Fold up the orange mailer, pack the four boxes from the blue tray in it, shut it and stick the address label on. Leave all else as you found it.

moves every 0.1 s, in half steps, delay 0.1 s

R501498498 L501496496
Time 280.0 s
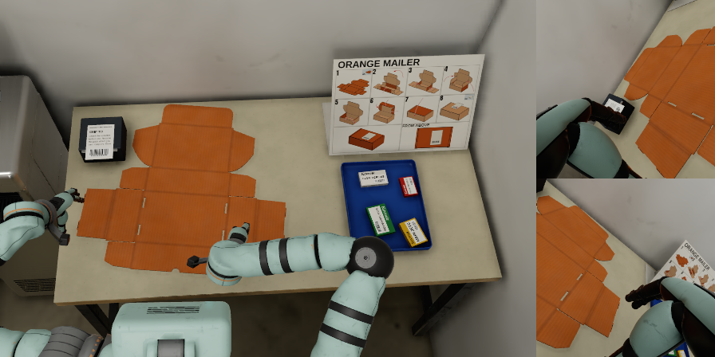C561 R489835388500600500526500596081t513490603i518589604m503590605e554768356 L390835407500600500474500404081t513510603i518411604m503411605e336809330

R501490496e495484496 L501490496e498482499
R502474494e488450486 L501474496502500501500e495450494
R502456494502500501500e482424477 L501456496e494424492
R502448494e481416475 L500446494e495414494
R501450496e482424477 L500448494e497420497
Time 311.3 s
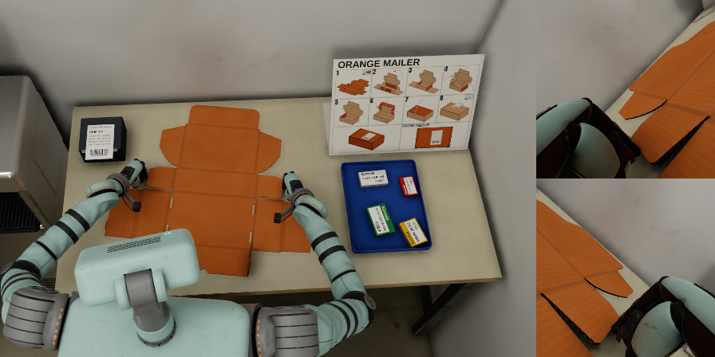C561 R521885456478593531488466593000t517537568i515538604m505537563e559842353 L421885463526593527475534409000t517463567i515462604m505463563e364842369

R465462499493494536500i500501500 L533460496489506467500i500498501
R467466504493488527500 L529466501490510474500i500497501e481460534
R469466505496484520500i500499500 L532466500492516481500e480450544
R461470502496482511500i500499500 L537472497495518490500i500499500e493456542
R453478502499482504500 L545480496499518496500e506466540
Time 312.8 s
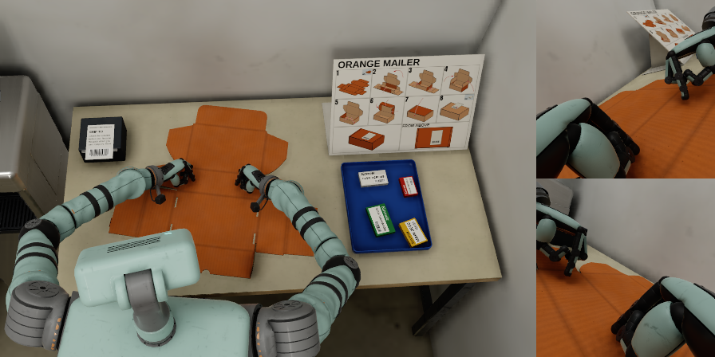C561 R487887459448585509464469588000t517537568i515539604m505537563e550835372 L455886461553585502452531418000t517463567i515460604m505463563e375829390

R503470497500504500500i500501500e522478509 L496470499500496500500
R508440496500508500500 L492440498500494500500e462456520
R512430495i500501500 L489430494500496500500e463470505
R517432493501502498500i500501500 L483430493501496503500
R533430477505506491500i499502501 L464430480506494508500
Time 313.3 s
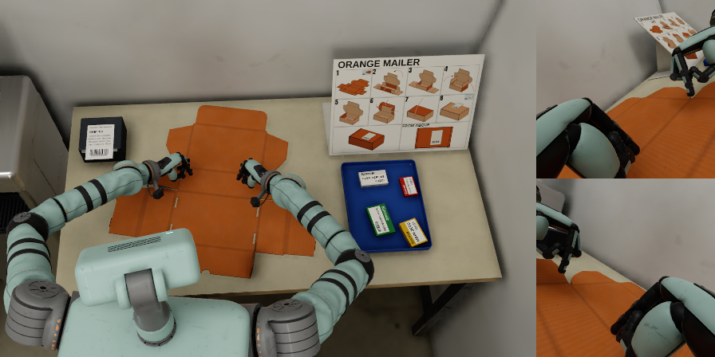C561 R489876459449585511467469589000t517537568i515538604m505537563e557829374 L453875461552585504455531416000t517463567i515460604m505463563e370824392

R553432460507512483500 L443434469510488516500
R571452453508516482500i500501500 L422454463511484518500
R585480449508516482500i500501500 L407478462511482518500
R590496449506516481500 L405494463509484518500
R591500451505516483500 L405500463507484517500
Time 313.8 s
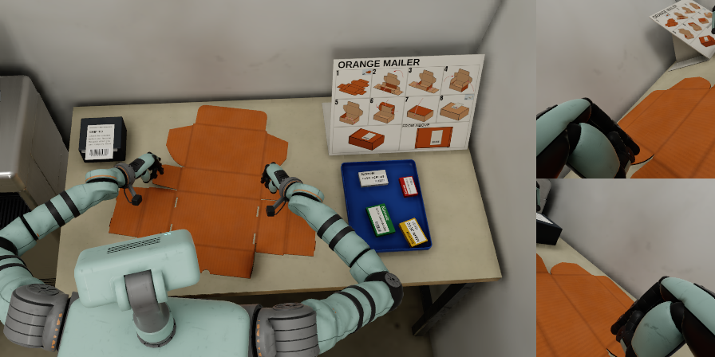C561 R508864448465591523474467591000t517537568i515538604m505537563e571826360 L433863454537591518462533414000t517463567i515460604m505463563e354826378

R591500451505516483500 L403502463507484517500
R592502449506516481500 L401504462507484517500
R590508449504516480500 L403508461507486517500
R587518450504514482500 L407518462507488517500
R577542455505510485500 L420544466506492514500
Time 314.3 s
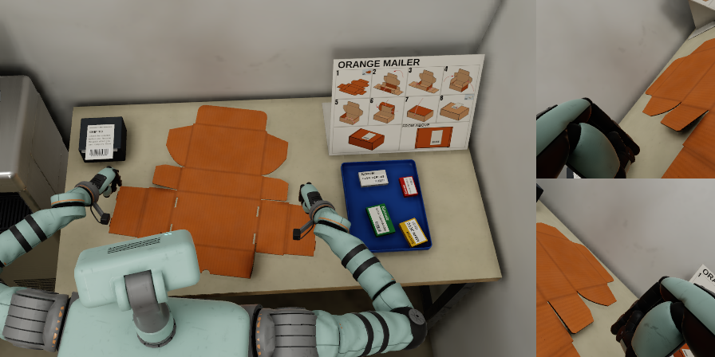C561 R533865435485594532482466592000t517537568i515538604m505537563e582823339 L405865444519594529469534411000t517463567i515460604m505463563e339824360

R560562462504504487500 L438562470505496512500
R534544477501502492500 L464544482502498507500
R511516491 L488516492
L499502497
hold
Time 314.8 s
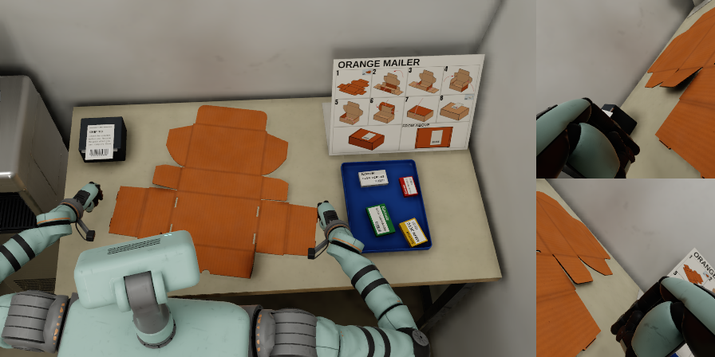C561 R544875429493594534482466592000t517537568i515538604m505537563e582824328 L394875440512594533469535411000t517463567i515460604m505463563e336826349

hold
hold
R499494497 L499496496
L499494496
R501496498
hold
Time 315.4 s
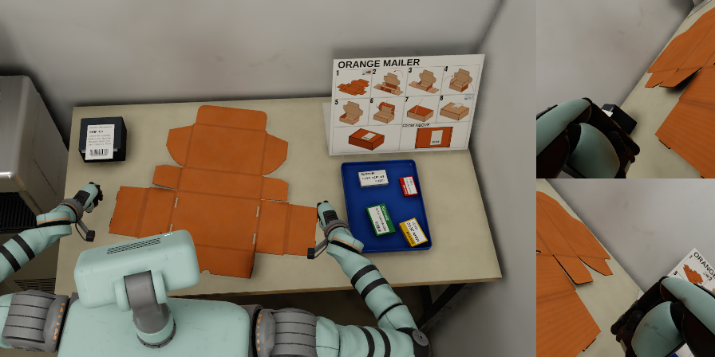C561 R544875429493594534482466592000t517537568i515538604m505537563e582824328 L394874439512594532469534411000t517463567i515460604m505463563e336826348

hold
R508456488500504500500 L515456507499502502500
R511422487500506500500 L530422518499506502500
R486440517500504500500 L549438537500506500500
R459470556 L565468554e538512573
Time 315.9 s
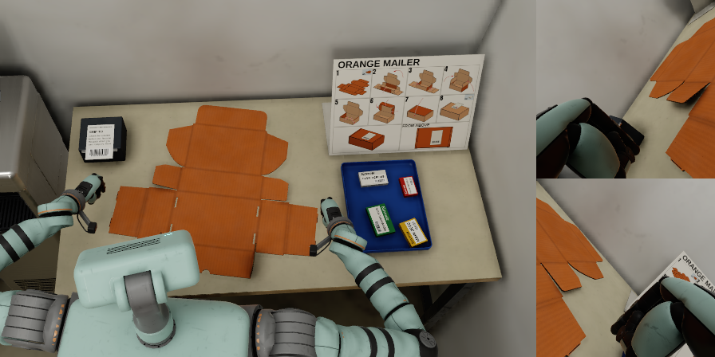C561 R545865428494594534485466593000t517537568i515538604m505537563e585820327 L398864442511594532467534412000t517463567i515460604m505463563e335822353

R446486577 L572486565e553524578
R441494580 L575494568e562528574
R440502575 L574502563e569526568
R448512565 L568512555
R465544539 L544544535
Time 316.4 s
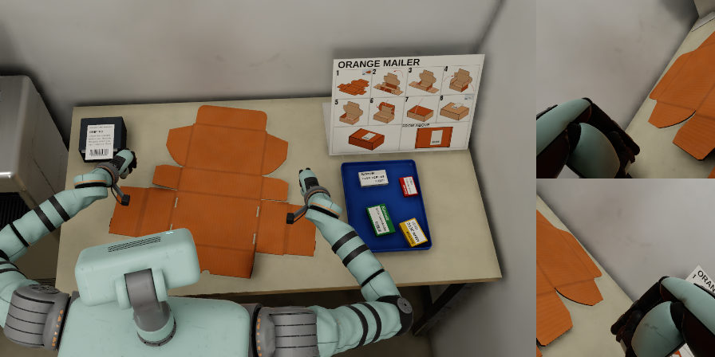C561 R530864449494594533485466593000t517537568i515538604m505537563e576828347 L419864460512594531466534412000t517463567i515460604m505463563e350827373

R485572514 L517572512
R496552501 L504552499
hold
R499500497
hold
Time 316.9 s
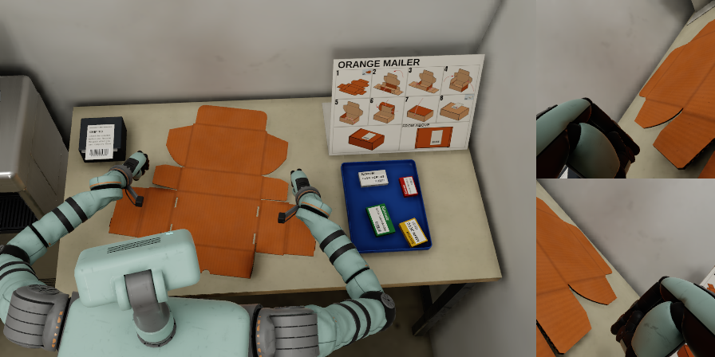C561 R527875453494594534485466593000t517537568i515538604m505537563e568835351 L423874464512594532466534412000t517463567i515460604m505463563e359834376

hold
hold
L498498499
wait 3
R499540497 L501540498
R498578499 L503580499
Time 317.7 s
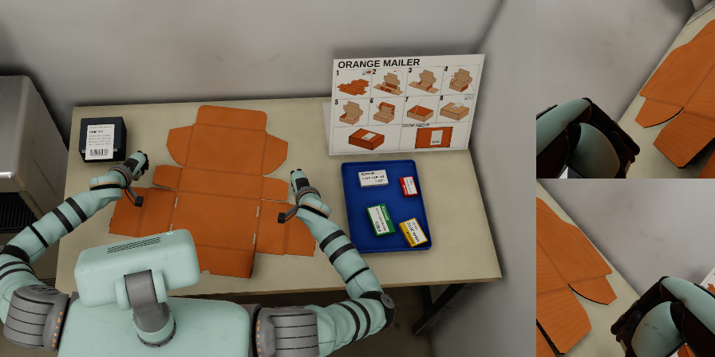C561 R527876453494594534485466593000t517537568i515538604m505537563e568835351 L423876464512594532466534412000t517463567i515460604m505463563e359834376

R498568499 L501568498
R498536499 L501538496
R492514498 L506514495
R486504498i500502501 L512502495
R483504501i500502501 L515500499i500499500
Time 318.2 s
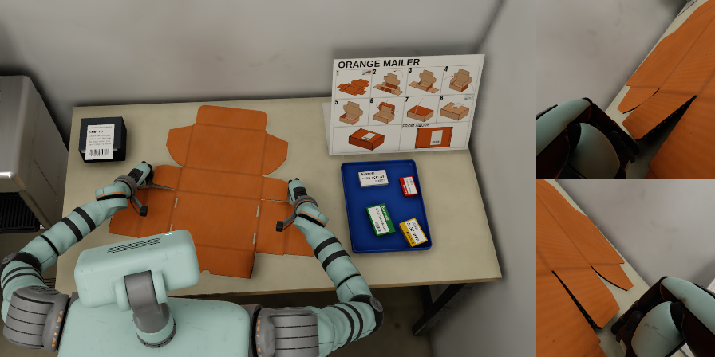C561 R526889453494594534485465593000t517537568i515539604m505537563e563840351 L424889463512594532466534412000t517463567i514460604m505463563e365839373

R482502503499500502500 L516498501501500498500
R487494502498500512500i499502501 L513490500497500489500i500498501
R487484500497500524500 L511478499492500479500
R487470502495500530500 L508470501488500471500i500499501
R489460501494500534500 L507462498487502469500i500502499
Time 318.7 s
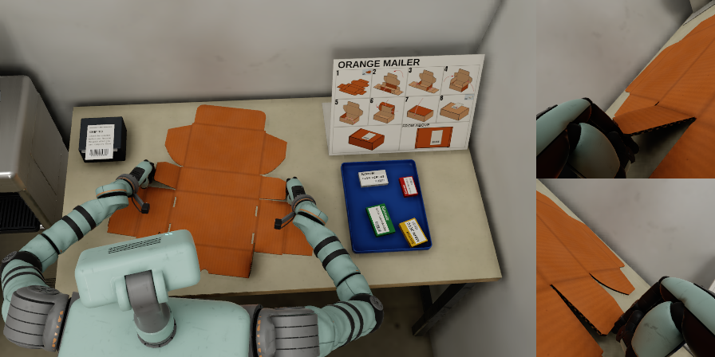C561 R523887453484593532490466593000t517537568i515539604m505537563e563840352 L427886464523593528471534411000t517463567i514458605m505463563e365839374

R488458498495498534500i499502501 L509460497487504469500
R483456501496494532500 L516458497488506471500i500502499
R476462503496488526500i500501500 L524462497491510476500
R472466504496484520500i500499500 L530466497493516481500i500501500
R463474505496482511500 L537474497495518490500
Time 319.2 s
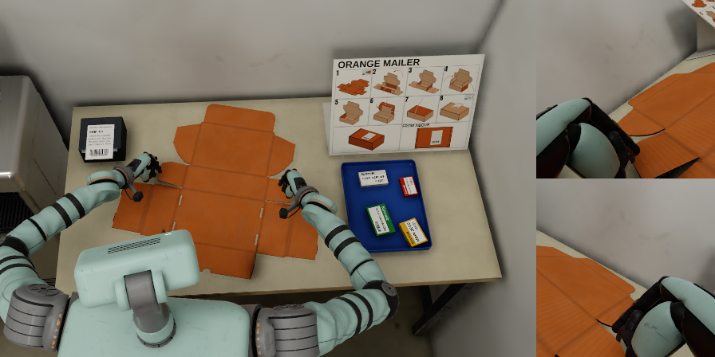C561 R517877454457586526493468595000t517537568i514541605m505537563e570830356 L433876463548586516474532409000t517463567i515461604m505463563e359830379

R453482504499482504500 L545482496497518497500i500499500e514450549
R446490504500480500500 L552492494498518499500i500499500
R442500503500480500500 L555500492500520500500
R442510503499480502500 L556510490500522500500i500501500
R448516505500478500500e465408598 L549516492500520500500
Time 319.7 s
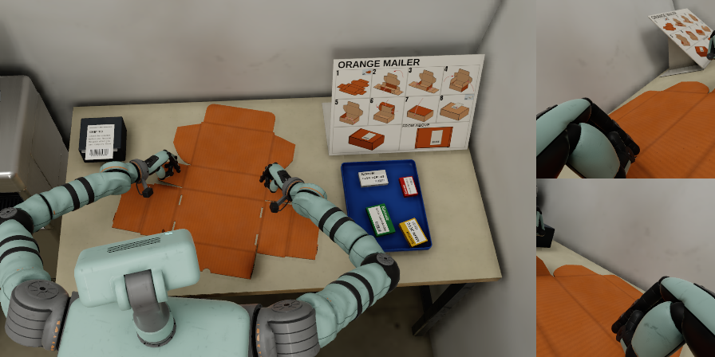C561 R503875455450585517478469592000t517537568i514540605m505537563e569820368 L447875462552585506458531415000t517463567i515460604m505463563e363818392

R458522506501484498500e456424585 L543522497500516500500i500501500
R460530502499490497500e449474555 L541532496499510502500i500499500
R461538498498494499500e452508533 L537536491499506502500
R471536497 L525538489
R485524495 L513526493
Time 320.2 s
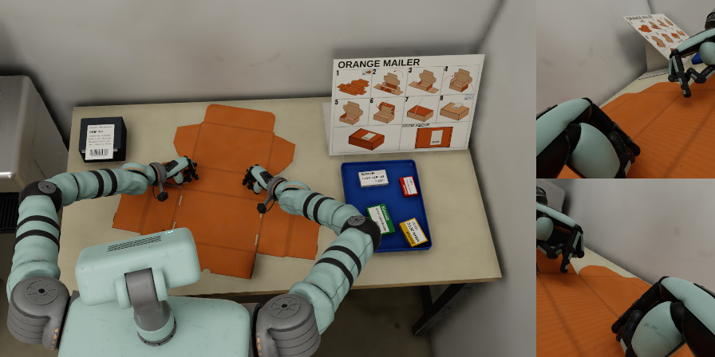C561 R492884457448585511467469589000t517537568i514540605m505537563e558809386 L458884461553585500449531420000t517463567i515462604m505463563e380808404

L504506495i500499500
R501476496501504498500 L497474495500496500500
R504444495500508500500 L493446496500492500500i500499500
R511430493 L489430494i499497501
R516430490503502499500 L483430493502498501500
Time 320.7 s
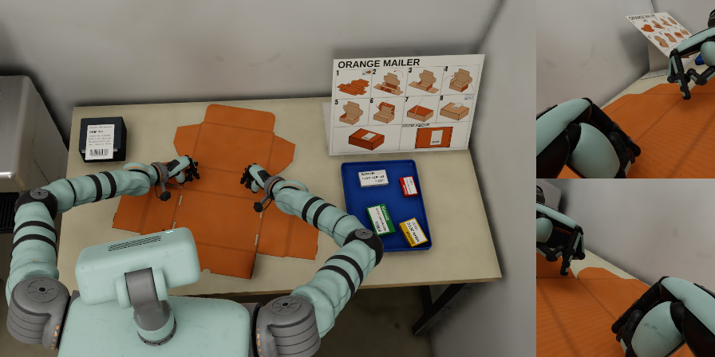C561 R492880457449585512470469590000t517537568i514540605m505537563e560816381 L458879461552585501452531418000t517463567i515462604m505463563e377812401

R524432478504504493500 L471434480505496506500i500499501
R543434465507510485500 L450436474510490514500i500499500
R566450456509516480500 L425450472514484517500i500499500
R581474448508518482500 L410474467512482516500
R587492446505516483500 L405492463510484516500i500501500
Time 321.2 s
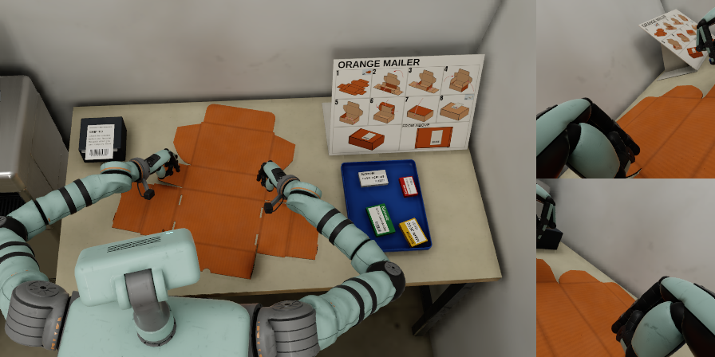C561 R505864450461590521475468591000t517537568i514540605m505537563e572821364 L443864456542590513456532416000t517463567i515460604m505463563e359821387

R588500448505516483500 L404498465510484516500
R588500448506516481500 L403500467507484517500i500501500
R588500446504516480500 L404502465507484517500i500499500
R587506446504516482500 L404506465510486516500
R585514445505514483500 L404514465508486515500e457484438
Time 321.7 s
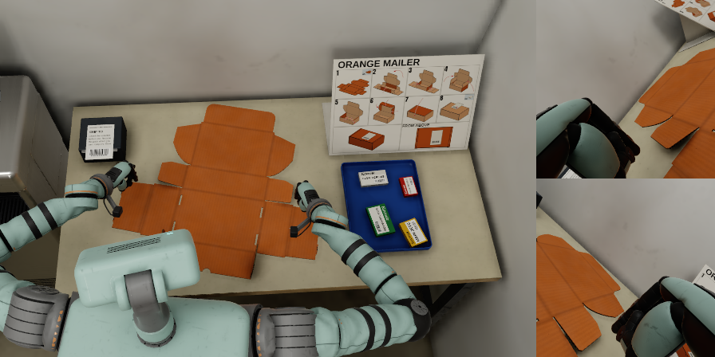C561 R531864436481593530484467593000t517537568i514540605m505537563e583819343 L416863448524593526465534413000t517463567i515461604m505463563e343821369

R575536450505510483500 L416536467506490514500e468494444
R562560457502506486500 L430560469506494514500i500499500e485512449
R541552471501502490500 L456552480503498509500e494516465
R515522486 L484522491i500499500
Li499497501
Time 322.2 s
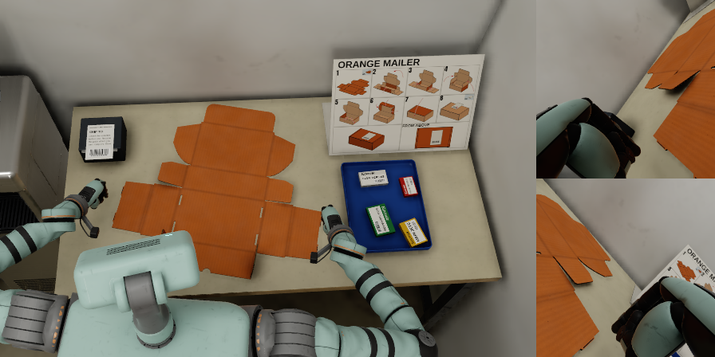C561 R547875425494594534485465593000t517537568i514540605m505537563e585820326 L397874441512594532466534412000t517463567i515462604m505463563e335821355

hold
L501496498i500499501
Li500499500
Li500499500
L501496498
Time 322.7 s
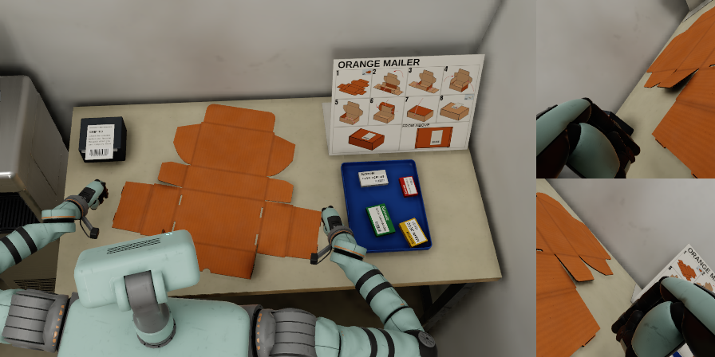C561 R547875425495594534485466593000t517537568i514540605m505537563e585820326 L397874441512594532466534412000t517463567i515461604m505463563e335822354

Li500501500
hold
Li500501500
Li500499500
R501486496500502500500 L503486503
R505448491500506500500 L512450516500506500500
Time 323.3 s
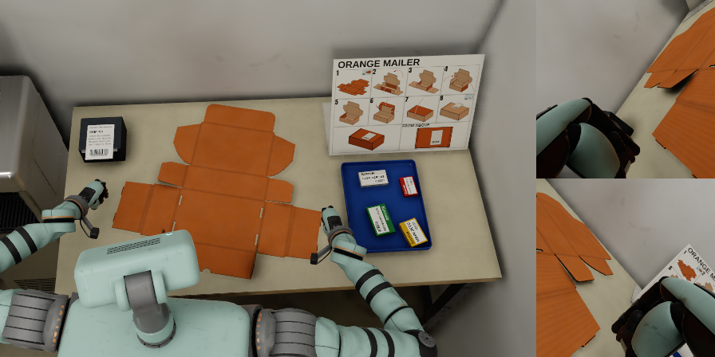C561 R547875425495594534485466593000t517537568i514540605m505537563e585820326 L398874441512594532466534412000t517463567i515461604m505463563e335821354

R501426498500508500500 L528428532500508500500
R478446531500506500500 L550444547500506500500i500499500
R457474564 L567472559
R447490580 L576488564i500499500
R445498581 L579496563i499497501
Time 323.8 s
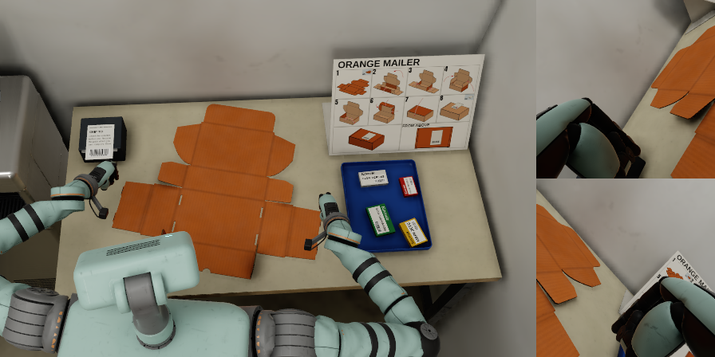C561 R543863432496594534490466593000t517537568i514540605m505537563e585818333 L408862452514594531463534414000t517463567i515462604m505463563e340818368

R444504577e457534583 L578502558
R452518565 L566516548i500499501
R472550535 L539552529i500499500
R488568511 L516572509502500501500i500499500
R496544499 L503544497
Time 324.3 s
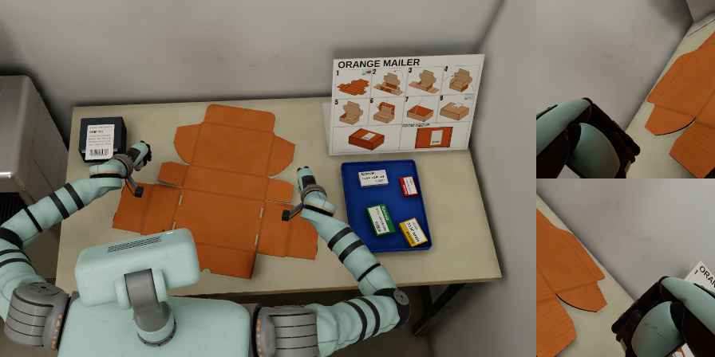C561 R531869451496594534490466593000t517537568i514540605m505537563e574829351 L426868467514594531462534414000t517463567i515461604m505463563e358826382

R499512497 L499512496i500501500
hold
Li500501500
Li500499500
hold
L499498497
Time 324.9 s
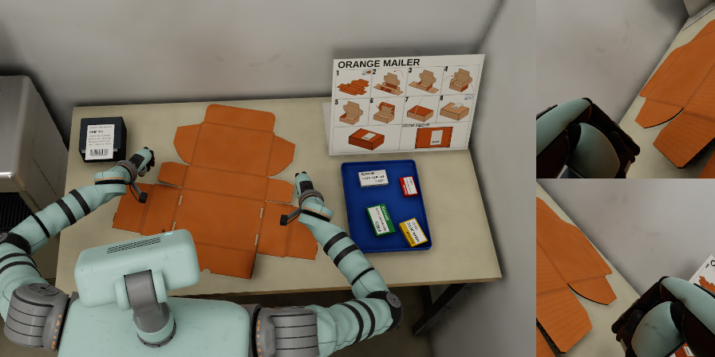C561 R530875451496594534490466593000t517537568i514540605m505537563e571832350 L427874467513594531462534414000t517463567i515461604m505463563e360829381

hold
L498498499i500499500
hold
Li500499500
R499498497 Li500499500
R499528497 L501528498
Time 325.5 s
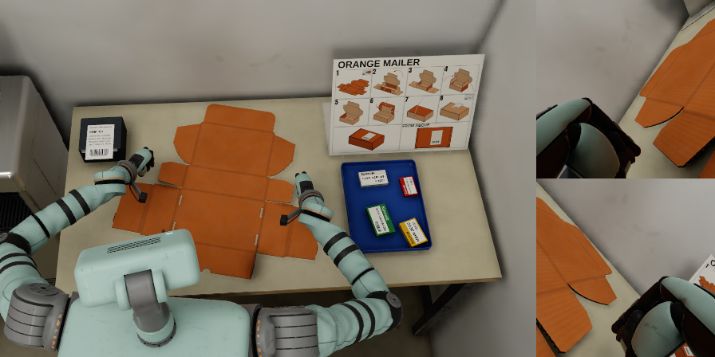C561 R530875451496594534490466593000t517537568i514540605m505537563e572832350 L426875467513594531462534414000t517463567i515462604m505463563e360829381

R498568499 L501570496i500499500e525526493
R498570499 L501570496
R499546497 L501544498i499500500
R494520498 L505520497
R488504498 L512504495i500499501
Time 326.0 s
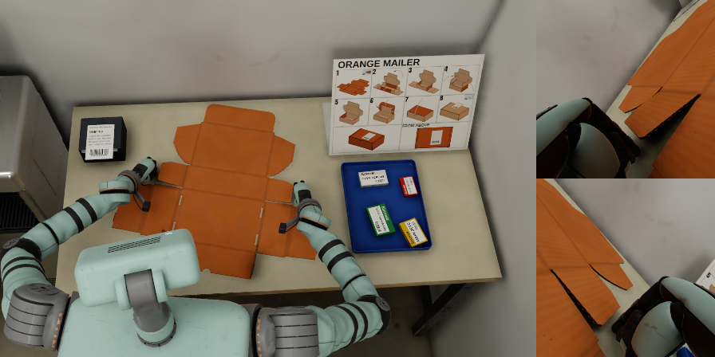C561 R530889451496594534490465593000t517537568i514540605m505537563e566838350 L427889467514594531462534414000t517463567i515463604m505463563e365834380

R483504501 L514500496i500498501
R480504502 L518500497i500497501
R485496501498500508500 L513492500496500492500
R489486501497500522500 L509482499492500481500i499497501
R489472503497500530500 L509472499490502474500
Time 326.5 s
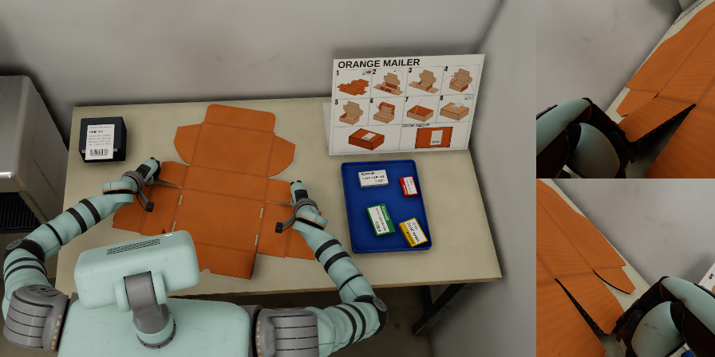C561 R527889451492594534491466594000t517537568i514540605m505537563e565839350 L430888466518594530464534413000t517463567i515461604m505463563e367835380

R491462501495500534500 L507464498487502469500
R490458499497498535500 L509460497487502469500
R485458500498496533500 L514458496486504470500
R478462503497490529500 L520460496487508475500
R471466505495484522500 L528464496490514480500i500501500
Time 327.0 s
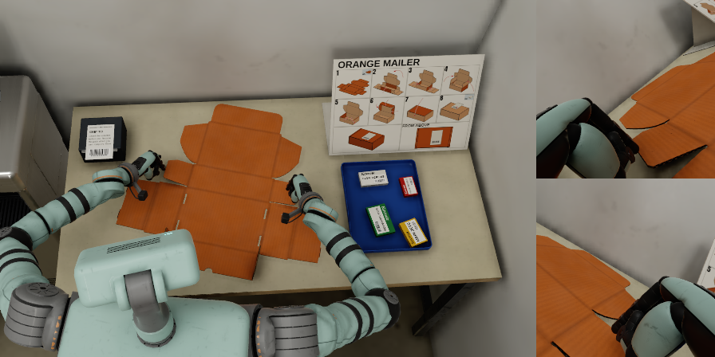C561 R523879452463588530500467595000t517537568i514540605m505537563e571832352 L434878466544588517471532410000t517463567i514458605m505463563e361827384

R465470506498482514500 L537472495493518487500
R456478507498482506500 L542480494497518495500i500501500
R449488507499482502500 L549488490500518500500
R446498506500482500500 L554498490500520500500
R446506506500480500500 L554508490500520500500
